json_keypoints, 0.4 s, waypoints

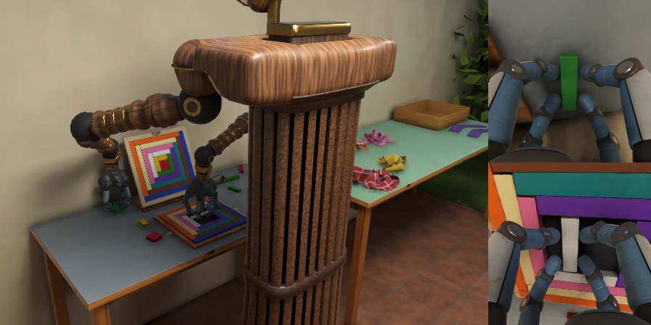R 459 -9 830, 14 0 -99, -69 72 -10, 44, tips 0 -32 179, 33 0 178, 0 31 178, -31 0 178. L 776 236 822, 0 0 -100, -54 84 0, 47, tips 0 33 179, 34 0 179, 0 -33 179, -33 0 179. Base. Camera -905 949 1715, 70 -62 -36, -66 -75 1
{"right": {"points": [441.9, -8.6, 949.1, 480.8, -31.7, 833.5, 436.7, 14.0, 827.1], "thumb": [0.0, -32.1, 178.7], "index": [32.5, -0.1, 178.1], "middle": [0.4, 31.3, 177.9], "ring": [-31.3, -0.3, 178.2]}, "left": {"points": [776.3, 235.6, 941.6, 758.1, 263.8, 821.6, 794.3, 207.4, 821.6], "thumb": [0.0, 33.5, 178.7], "index": [33.7, -0.3, 178.8], "middle": [-0.1, -33.1, 178.7], "ring": [-33.3, -0.2, 178.7]}, "base": [0.0, 0.0, 0.000]}

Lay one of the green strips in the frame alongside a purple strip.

{"right": {"points": [455.7, -7.6, 951.3, 507.1, -32.0, 840.7, 462.8, 14.8, 829.1], "thumb": [0.0, -32.5, 178.7], "index": [32.7, -0.1, 179.1], "middle": [0.4, 32.3, 178.9], "ring": [-32.8, -0.3, 178.7]}, "left": {"points": [776.1, 235.2, 937.8, 759.0, 261.8, 817.8, 793.2, 208.4, 817.8], "thumb": [0.0, 30.5, 178.7], "index": [30.7, -0.3, 178.8], "middle": [-0.1, -30.1, 178.7], "ring": [-30.3, -0.3, 178.7]}}
